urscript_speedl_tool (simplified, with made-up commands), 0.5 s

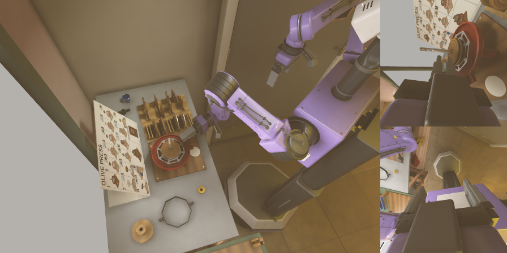R 351 653 627, 0 100 0, 70 0 71, 94. L -13 933 507, -82 21 -54, 18 98 12, 12. Base. Camera 1085, 2 86 52, 100 -2 0

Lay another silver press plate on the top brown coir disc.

right: speedl(in_tool([0.000, 0.000, 0.000, 0.00, 0.00, 0.00]), a=5)
right: rq_move(0)
left: speedl(in_tool([0.056, 0.014, -0.028, -0.52, 0.07, 0.07]), a=5)
left: rq_move(221)
set_base([0.000, 0.000, 0.000])
